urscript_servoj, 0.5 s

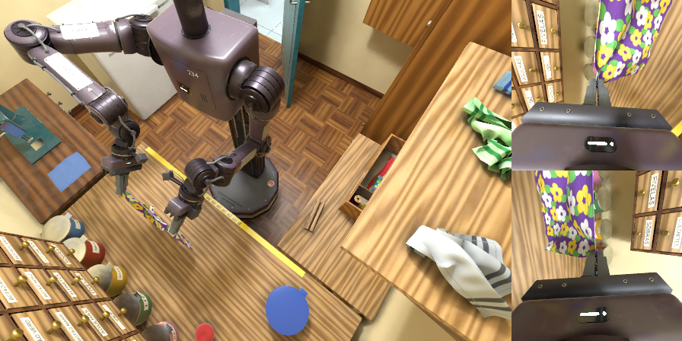R joints 110 34 -110 126 -60 -40 82, 512 -53 1152, 73 17 -66, 67 -1 74, 2. L joints -3 -5 2 135 -27 -82 -69, 512 180 1153, 76 -8 -64, -64 1 -77, 3. Torso joints 862. Base. Camera 481 486 1879, -33 -25 -91, -54 84 -4
servoj([1.9126, 0.5982, -1.9279, 2.2027, -1.0523, -0.6962, 1.4371]) # right
rq_move(251) # right
servoj([-0.0449, -0.0801, 0.0382, 2.3646, -0.4672, -1.4345, -1.1998]) # left
rq_move(248) # left
set_torso([0.862])
set_base([0.000, 0.000, 0.0000])

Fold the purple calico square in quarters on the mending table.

servoj([1.9040, 0.5877, -1.9308, 2.2074, -1.0577, -0.7120, 1.4523]) # right
rq_move(255) # right
servoj([-0.0873, -0.0314, -0.0468, 2.3800, -0.1338, -1.4147, -1.4424]) # left
rq_move(242) # left
set_base([0.000, 0.000, 0.0002])
